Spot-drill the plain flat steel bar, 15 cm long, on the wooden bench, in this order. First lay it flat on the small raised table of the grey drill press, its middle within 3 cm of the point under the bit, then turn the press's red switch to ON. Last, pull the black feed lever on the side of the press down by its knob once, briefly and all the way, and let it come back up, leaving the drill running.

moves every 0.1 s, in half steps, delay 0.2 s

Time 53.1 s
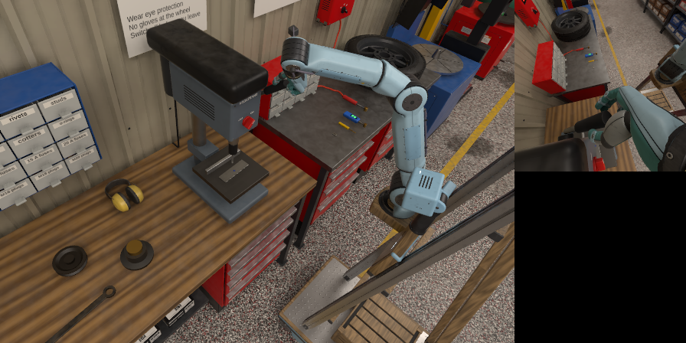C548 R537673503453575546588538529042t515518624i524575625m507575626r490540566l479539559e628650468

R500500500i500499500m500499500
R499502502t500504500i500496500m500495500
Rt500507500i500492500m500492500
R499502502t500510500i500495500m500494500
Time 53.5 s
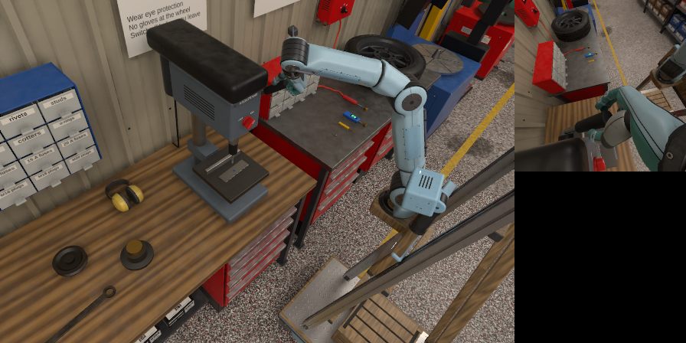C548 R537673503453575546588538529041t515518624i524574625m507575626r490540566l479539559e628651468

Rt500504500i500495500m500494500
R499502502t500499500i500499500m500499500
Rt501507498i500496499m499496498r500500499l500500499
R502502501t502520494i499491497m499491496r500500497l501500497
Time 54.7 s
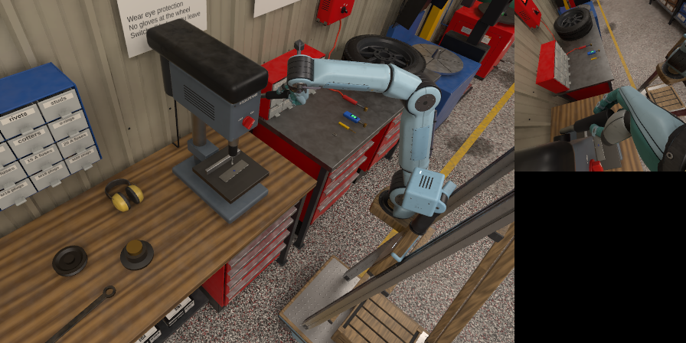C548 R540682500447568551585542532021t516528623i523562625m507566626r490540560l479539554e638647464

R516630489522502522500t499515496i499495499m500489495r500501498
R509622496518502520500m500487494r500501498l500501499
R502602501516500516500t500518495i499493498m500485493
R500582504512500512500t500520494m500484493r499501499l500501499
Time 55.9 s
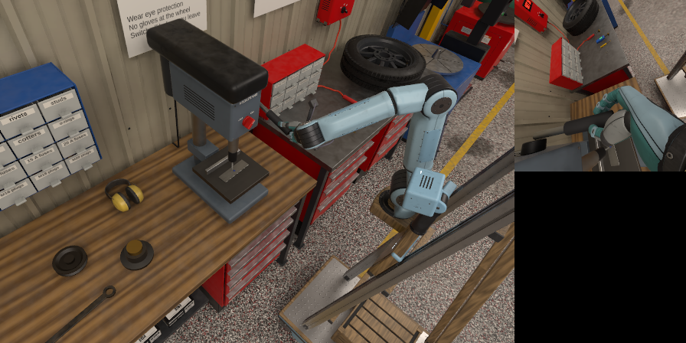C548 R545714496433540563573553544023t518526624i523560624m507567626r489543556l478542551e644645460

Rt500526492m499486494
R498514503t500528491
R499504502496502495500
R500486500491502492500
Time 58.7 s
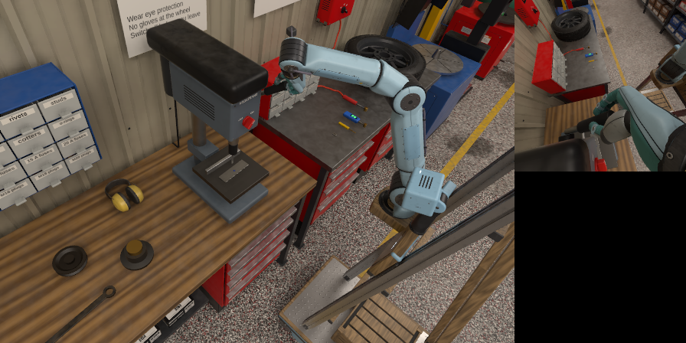C548 R537674504453576546588537529017t519531623i523559624m507567626r489543556l478542551e627651469

R507488492t499499500i500501500m500501500
R515482486502500504500t499496500i500504500m500504500
R525472478506500506500t497491501i500511501m500508500r500499502l500499501
R535462468510500511500t497488501i500516501m500510500r500498506l501498505
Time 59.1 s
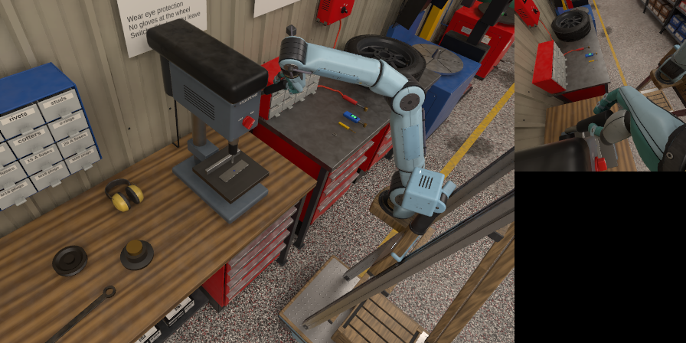C548 R537673504453576545588537529023t519527624i523562624m507568625r489543556l478542551e627651469

R543448458513500513500t497488500i500515501m500510500r500498504l501499504
R550440451516500516500r501497504l501499506
R554434448517500519500t499496500r501498504
R552438452518500517500m499501500l500499504
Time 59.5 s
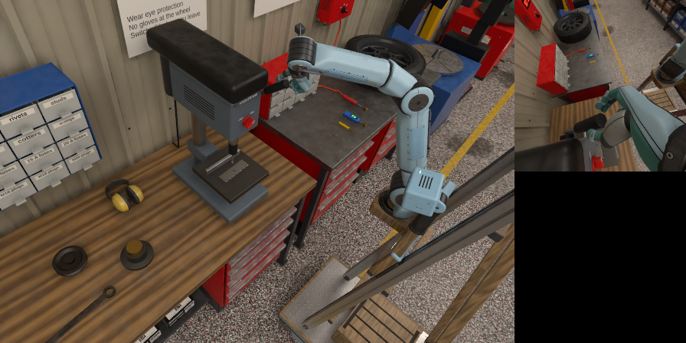C548 R542666499449570549586541531051t516514624i524579625m507580625r490541560l478540555e636647464

R541448462514500515500r500500502l500500502
R530464473510500511500r499500502
Rr499501501
R509490493r500501501
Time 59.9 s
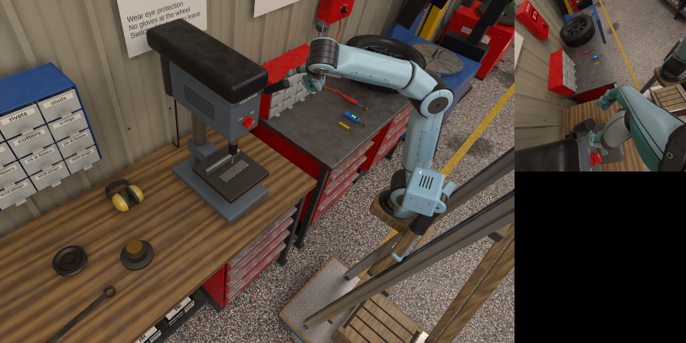C548 R549657492443561555582546535055t515512624i523581625m506582625r491539564l478539559e645645460

Rr500501501
hold
hold
hold
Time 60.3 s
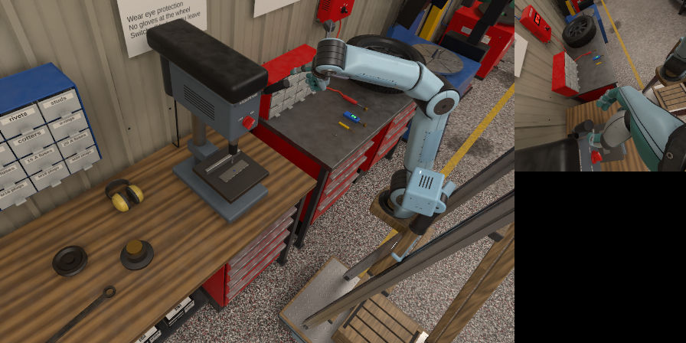C548 R550655491442559556581547535055t515512624i523581625m506582625r490540566l478539559e646644459

hold
hold
hold
hold
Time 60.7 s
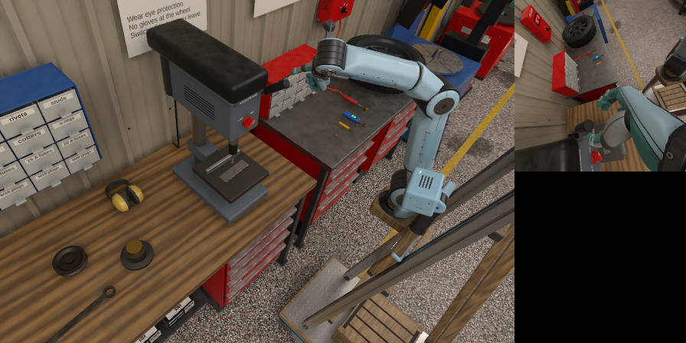C548 R550655491442559556581547535055t515512624i523581625m506582625r490540566l478539559e646644459

hold
hold
hold
hold
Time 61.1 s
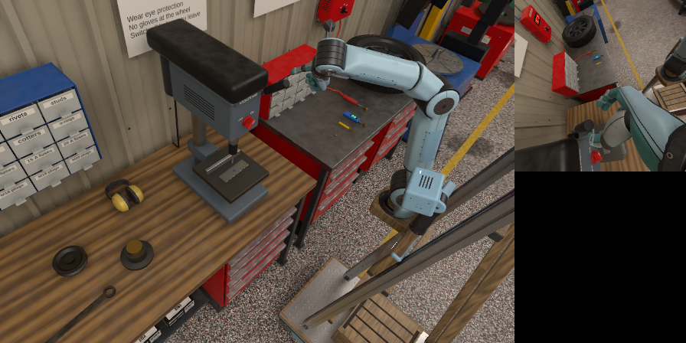C548 R550655491442559556581547535055t515512624i523581625m506582625r490540566l478539559e646644459

hold
hold
hold
hold
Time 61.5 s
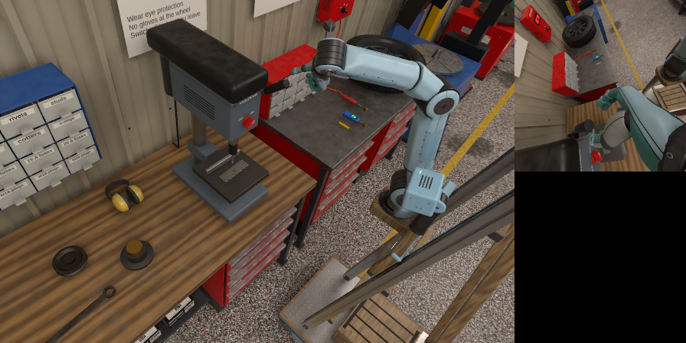C548 R550655491442559556581546535055t515512624i523581625m506582625r490540566l478539559e646644459

hold
hold
hold
hold
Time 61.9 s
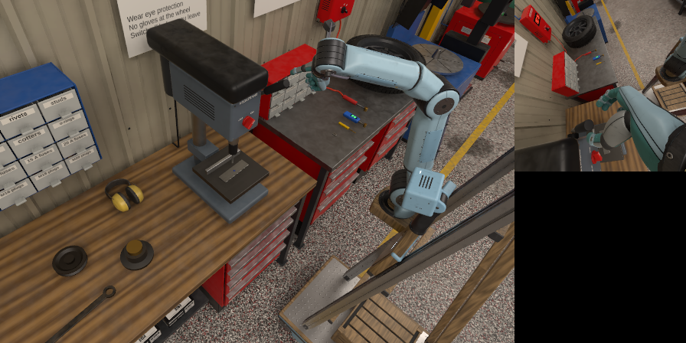C548 R550655491442559556581546535055t515512624i523581625m506582625r490540566l478539559e646644459

done
